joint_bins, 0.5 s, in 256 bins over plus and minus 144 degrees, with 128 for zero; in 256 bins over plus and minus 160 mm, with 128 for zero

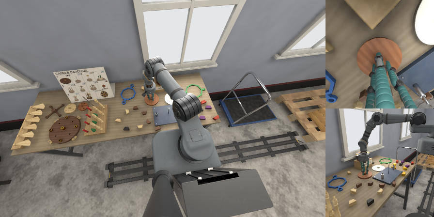R joints -6 -17 81 73 -7 30 15, 607 176 30, 0 0 -100, -1 -100 0, 31. Torso joints 911. Base. Camera 3 159 945, 46 -7 -89, -16 -99 0

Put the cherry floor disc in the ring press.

129 127 121 135 128 128 128 50 128 128 128 128
